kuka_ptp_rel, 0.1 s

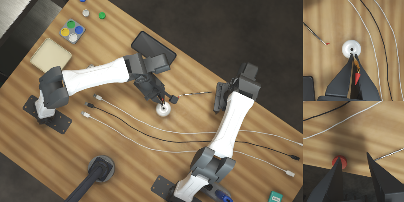R joints 6 30 68 85 91 -16, 411 -279 116, -4 -2 -100, -37 93 0, 50. L joints 41 25 81 63 65 116, 325 -68 130, -14 -43 -89, -95 30 1, 5. Camera 184 -101 1281, 11 6 -99, 53 -85 1

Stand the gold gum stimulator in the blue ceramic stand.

R: PTP_REL {A1 1.39, A2 0.62, A3 -0.25, A4 -0.34, A5 0.00, A6 -5.27}
L: PTP_REL {A1 -2.59, A2 -1.79, A3 1.55, A4 0.53, A5 -0.03, A6 -1.12}
L: GRIP(0.0)
